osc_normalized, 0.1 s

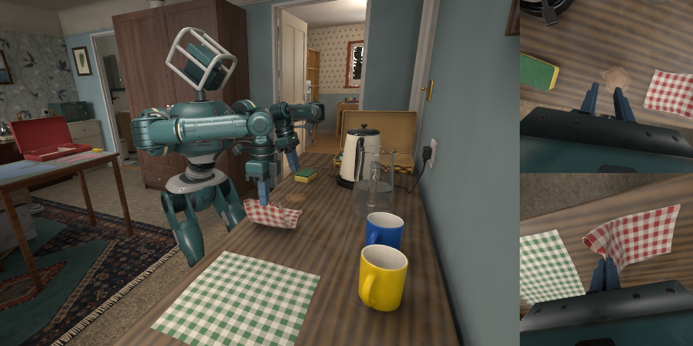R 567 -133 107, 1 0 -100, -43 90 0, 3. L 429 140 109, 25 12 -96, 42 -91 0, 28. Base. Camera 1073 -568 413, -73 61 -32, 65 76 -4

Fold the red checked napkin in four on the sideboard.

[-0.046, 0.091, 0.004, 0.000, 0.000, 0.000, 1.00, 0.000, 0.000, 0.000, 0.000, 0.000, 0.000, 0.50, 0.000, 0.000, 0.000]
